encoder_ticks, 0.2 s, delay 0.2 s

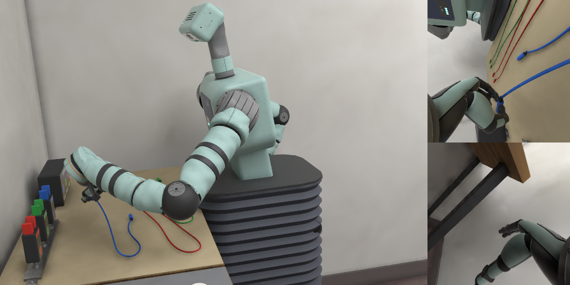R joints -56 19 -23 106 -85 -57 150, 64 -336 623, 31 -27 -91, 70 -58 42, 81, tips 13 -10 103, 18 89 104, 3 90 105. L joints 46 48 -29 100 123 -85 -76, 499 120 879, 45 -38 -81, 63 77 -1, 2, tips 15 -29 90, 16 -50 91, 5 -38 53. Torso joints 204. Base. Camera 346 1391 1358, -17 -95 -26, -98 19 -5
1416,2265,1787,3255,1079,1400,3753,81,13,-10,103,18,89,104,3,90,105,2574,2594,1716,3189,3447,1082,1181,2,15,-29,90,16,-50,91,5,-38,53,204,0,0,2048

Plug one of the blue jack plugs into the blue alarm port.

1416,2265,1787,3255,1079,1400,3753,81,13,-10,103,18,89,104,3,90,105,2574,2599,1715,3230,3269,1201,1356,0,15,-34,88,16,-45,89,5,-38,53,204,0,0,2048
